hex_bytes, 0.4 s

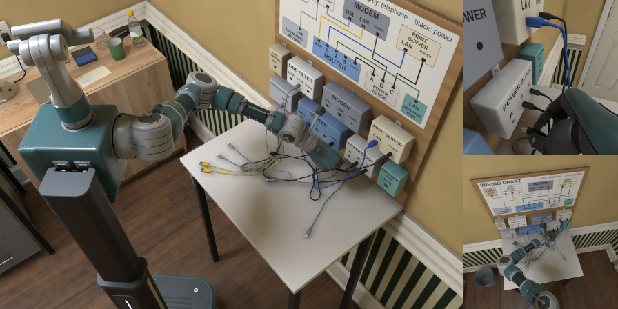R 277 1134 909, 45 83 33, 58 1 -82, 0, tips 17 35 124, 17 55 125, 7 45 63, -10 43 56, -22 42 51. Base. Camera 1248, -6 76 65, 100 8 0

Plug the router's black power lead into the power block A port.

81F80681D8087FD7F8FF97F57B88177EF84981E800800800800800800800800800800800800
